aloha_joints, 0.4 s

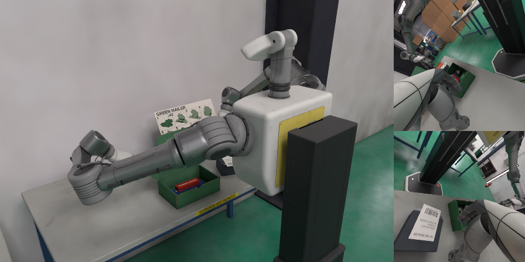R joints 89 59 -125 75 -19 57 36, 633 -262 995, 26 10 -96, -65 75 -10, 71, tips 11 7 134, 25 95 135, 6 94 135, -12 96 131. L joints 39 64 -44 80 -67 73 78, 582 308 995, 21 -9 -97, 31 95 -2, 61, tips 12 -12 134, 25 -89 135, 6 -90 135, -11 -90 131. Torso joints 833. Base. Camera -603 810 1726, 74 -55 -39, -61 -80 -3
[0.675, 1.116, -0.762, 1.404, -1.162, 1.274, 1.361, 0.59, 0.012, -0.012, 0.134, 0.025, -0.089, 0.135, 0.006, -0.090, 0.135, -0.011, -0.090, 0.131, 1.545, 1.025, -2.174, 1.313, -0.331, 0.988, 0.623, 0.69, 0.011, 0.007, 0.134, 0.025, 0.095, 0.135, 0.006, 0.094, 0.135, -0.012, 0.096, 0.131, 0.833, 0.000, 0.000, 0.000]

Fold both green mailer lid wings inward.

[0.900, 0.937, -0.879, 1.165, -1.253, 1.485, 1.063, 0.67, 0.011, -0.007, 0.134, 0.025, -0.095, 0.135, 0.006, -0.095, 0.135, -0.011, -0.096, 0.131, 1.545, 1.026, -2.173, 1.314, -0.331, 0.988, 0.623, 0.69, 0.012, 0.007, 0.134, 0.025, 0.095, 0.135, 0.006, 0.095, 0.135, -0.012, 0.096, 0.131, 0.833, 0.000, 0.000, 0.000]
